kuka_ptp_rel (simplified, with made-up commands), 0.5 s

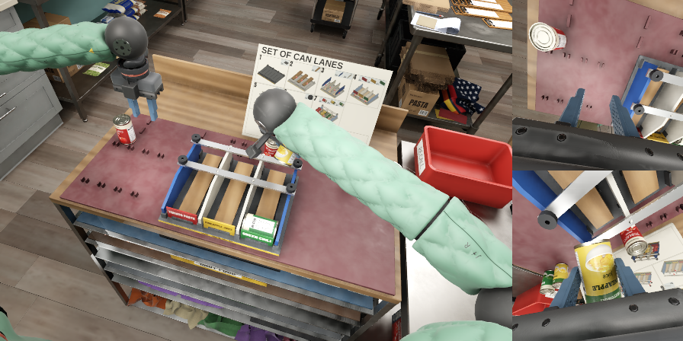R joints 114 40 -97 113 -100 86 83, 770 -109 179, 49 -7 -87, 17 99 1, 52. L joints 113 57 -92 115 -71 100 -105, 658 273 195, 0 0 -100, 26 -97 0, 40. Torso joints 527. Camera 190 -282 756, 60 27 -75, 48 -87 7

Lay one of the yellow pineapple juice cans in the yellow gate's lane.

R: PTP_REL {A1 -3.46, A2 -2.29, A3 4.22, A4 -0.63, A5 26.70, A6 2.45, A7 42.34}
R: GRIP(42.3)
L: PTP_REL {A1 0.05, A2 -0.07, A3 0.02, A4 0.07, A5 0.02, A6 0.02, A7 0.14}
